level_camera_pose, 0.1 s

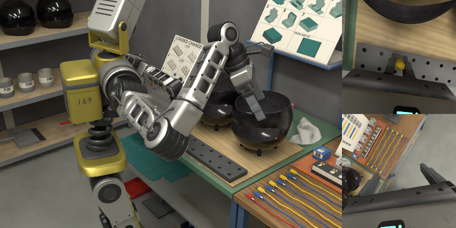R 225 468 931, 49 87 -9, -19 0 -98, 110. L 59 872 1548, 25 95 19, 59 0 -80, 19. Base. Camera 954, -1 47 88, 100 2 0
R556617483549587491481500402110 L515718637525595519559500420019 B500500500

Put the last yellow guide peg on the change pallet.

L515716637525595519560500420000
